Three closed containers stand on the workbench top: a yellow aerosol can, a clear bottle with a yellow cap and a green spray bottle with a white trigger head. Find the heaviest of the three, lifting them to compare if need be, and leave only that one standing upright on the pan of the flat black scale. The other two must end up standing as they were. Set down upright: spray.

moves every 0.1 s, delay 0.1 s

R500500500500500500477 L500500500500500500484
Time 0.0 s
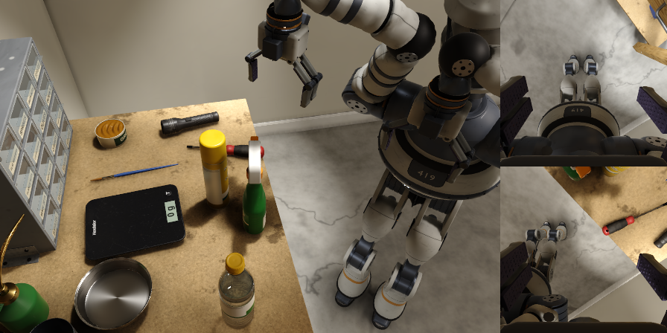C548 R517631420500600500417500556120e577604423 L581644382500600500417500556120e643607363

R495500496 L496501498498501501500
R488500491499499501500 L491503494496502502500
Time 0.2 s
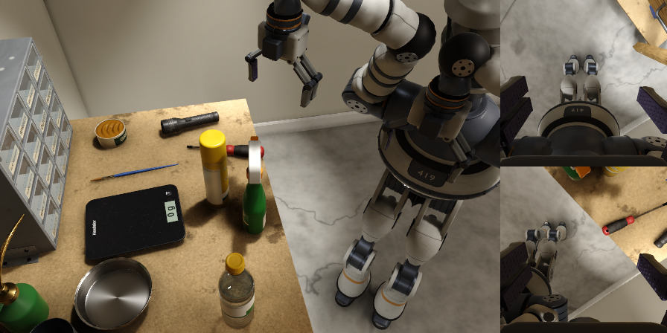C548 R516631419500600500417500557119e576604423 L581645382499600499418500557120e643607363

R478501485497499502500 L483506489493504504500
R471502482495498503500 L476509484491505507500
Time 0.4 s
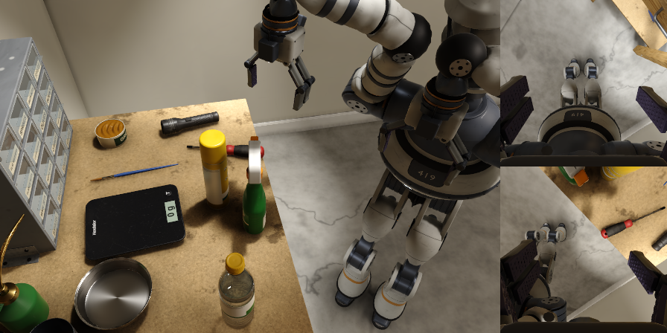C548 R514631417500600499417500556096e575604423 L579645380498600497418500558112e642607364

R472504485494497504500 L470510481489506509500
R476506490492496505500 L467511479487507511500e493504499
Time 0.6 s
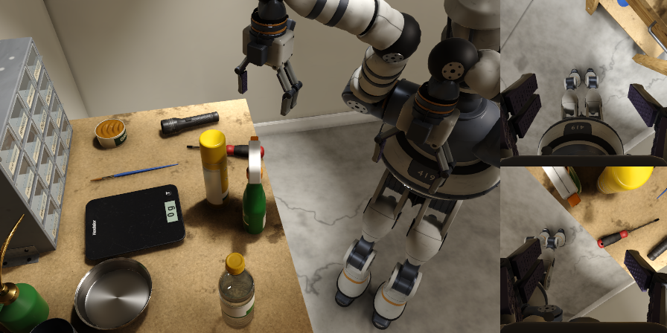C548 R506632413497600495416500554097e568604424 L572648376491599489421500562104e640608365

R481508498489495507500 L465511478486508512500e493505497
R485511504487494508500 L465512477486508513500
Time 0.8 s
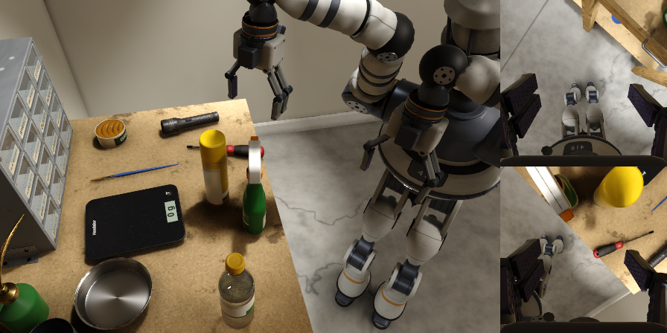C548 R502634412494599488414501551097e568603425 L565650371483596480425500566104e638609364

R488513509485493509500e512496505 L465511477487508513500
R489515510484492509500e509499502 L464512477488508513500
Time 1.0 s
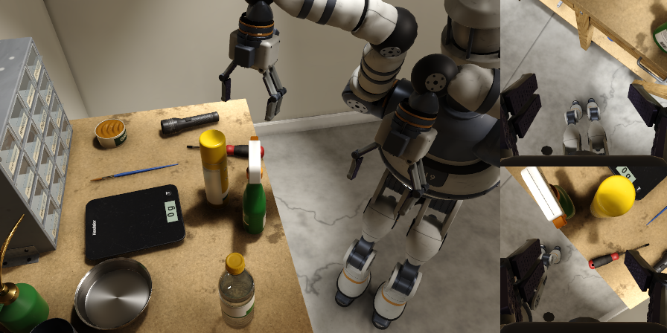C548 R500637414489597478412501547097e570602426 L558652367473592473429500570104e637610363

R488515510484492508500e504500501 L464512477488508513500
R488515509484493508500e499498503 L464510478488508514500
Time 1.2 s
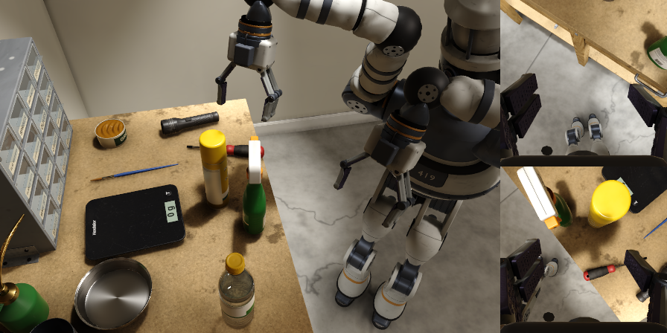C548 R497640416485593466409501542097e571602427 L551655362464588467433500574104e636612362

R489517509484493507500e495498504 L465511479488508514500
R489518507484493507500e491498506 L464511478489508515500
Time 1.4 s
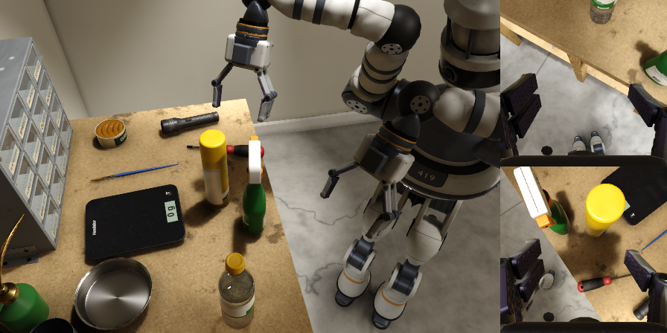C548 R495643417482587454407501537097e570602428 L544657358455581463437500577104e635613361

R488519505484493506500e486497508 L464511478489508515500
R488519504483493506500e481497511 L464511477489508515500
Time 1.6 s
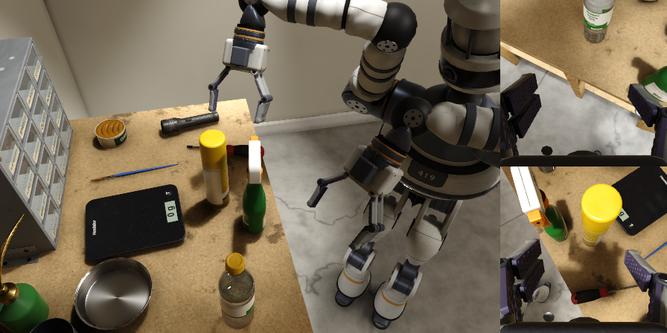C548 R493647418481581444405500532097e567601429 L536659353445573460441500581104e633616359

R489520504483493505500e477497513 L465511478490508516500
R490521503483493505500e473500513 L465512479491508516500
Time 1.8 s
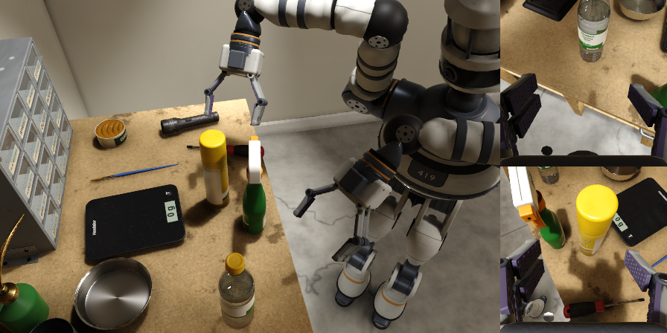C548 R491650419481574436404500528097e565601431 L531661350438567458444501583104e632617359

R490520502483494505500e470503512 L466510480491508515500
R490519502484494504500e466507510 L468511481492508514500
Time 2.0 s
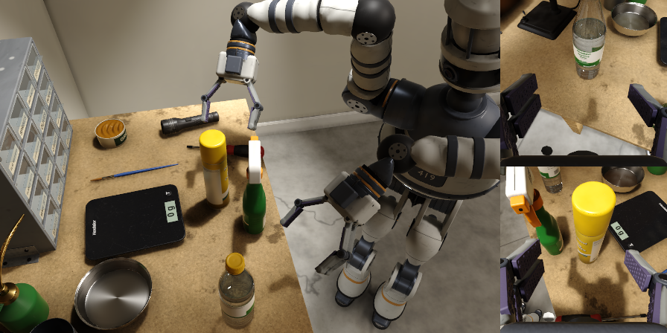C548 R488655420483563424403500522097e557601435 L522664345428555458450500587104e629621356

R491516503487495503500e468508508 L474509484493507513500
R493512502490496502500e475508506 L481506488495505510500
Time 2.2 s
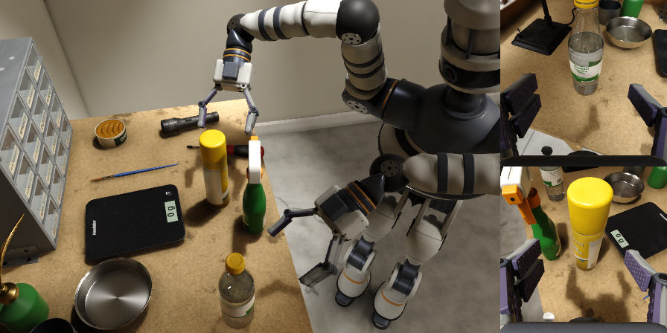C548 R486659420484555418402500519097e550603436 L516666341421546459454500589104e627625354

R497507501494498501500e485505504 L488503493497503506500
Re493503501 L495503497499501503500
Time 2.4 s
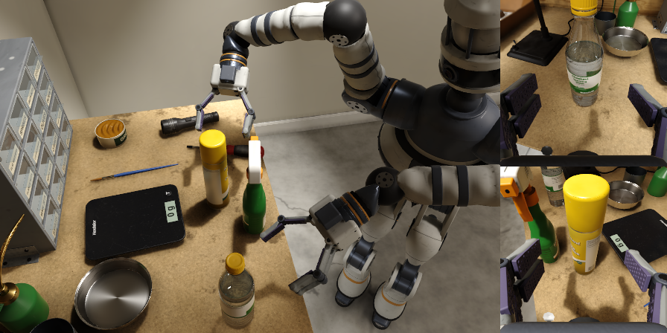C548 R485661420486550415401500517097e546604437 L514667340418542460456501590104e626628353

L499499499
R500500500500500500500
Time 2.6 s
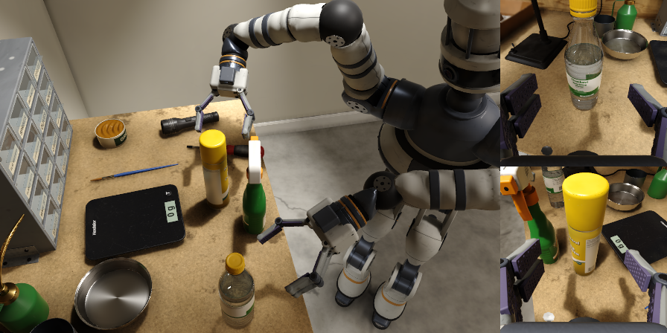C548 R485660420486550415401500517097e546604437 L513666340418541460457500590104e626628353

hold
hold
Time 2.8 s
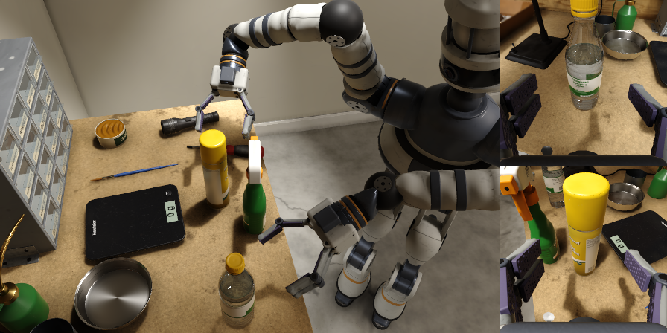C548 R485660420486550414401500517097e546604437 L513667339418541460457500590104e626628353

R500500500 L500500500
hold
hold
